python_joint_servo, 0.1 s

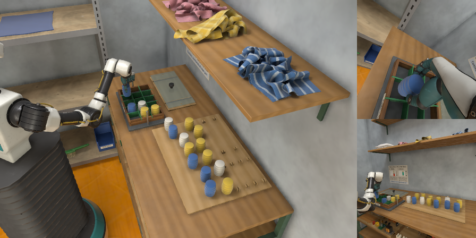R joints 52 4 83 21 -98 -22, 638 -209 124, 1 0 -100, 87 49 0, 44, tips 16 14 124, 24 74 125, 7 73 125, -10 43 56, -22 42 51. Torso joints 320. Base. Camera -552 -1086 1116, 69 31 -65, 41 -91 0
arm.servo_j([0.910, 0.074, 1.445, 0.369, -1.707, -0.388])
arm.gripper.move(0.044)
arm.move_thumb(0.016, 0.014, 0.124)
arm.move_index(0.024, 0.074, 0.125)
arm.move_middle(0.007, 0.073, 0.125)
arm.move_ring(-0.010, 0.043, 0.056)
arm.move_little(-0.022, 0.042, 0.051)
torso.move(0.320)
base.move(0.000, 0.000, 0.000)

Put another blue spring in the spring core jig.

arm.servo_j([0.880, 0.072, 1.439, 0.365, -1.670, -0.400])
arm.gripper.move(0.029)
arm.move_thumb(0.017, 0.030, 0.122)
arm.move_index(0.023, 0.066, 0.124)
arm.move_middle(0.006, 0.065, 0.123)
arm.move_little(-0.021, 0.042, 0.051)
base.move(0.000, 0.000, 0.001)
